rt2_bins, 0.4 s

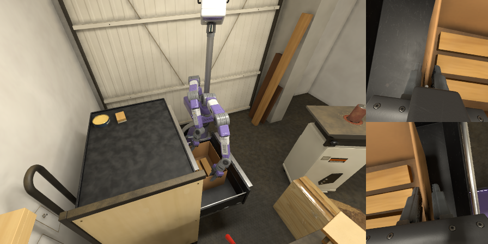R 239 310 568, 36 0 -93, 0 -100 0, 22. L 188 644 570, 46 0 -89, 0 -100 0, 22. Camera 574 1252 1795, -21 -72 -66, -95 30 -3

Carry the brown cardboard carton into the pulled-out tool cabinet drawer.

0 128 128 140 128 128 128 195 128 128 141 128 128 128 195
